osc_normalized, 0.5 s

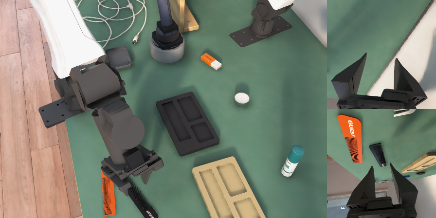R 363 -281 838, 56 6 -83, -11 99 -1, 44. L 397 299 927, 1 1 -100, -4 100 1, 75. Camera 705 -390 1537, -55 29 -78, 48 88 -1

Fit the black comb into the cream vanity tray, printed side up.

[0.095, -0.010, -0.150, -0.003, 0.005, 0.003, -0.17, 0.000, 0.000, 0.000, 0.000, 0.000, 0.000, -1.00]
